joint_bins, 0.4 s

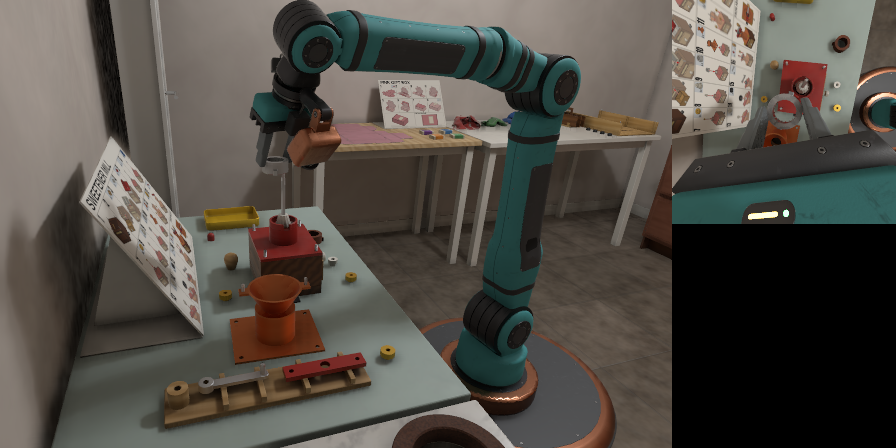R joints 1 -3 89 -25 89 -100, 638 -105 287, 6 -42 -91, -99 -14 0, 47. Base. Camera 957 651 506, -47 -79 -39, -87 50 4

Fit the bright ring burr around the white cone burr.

143 115 147 134 105 91 85 128 128 128
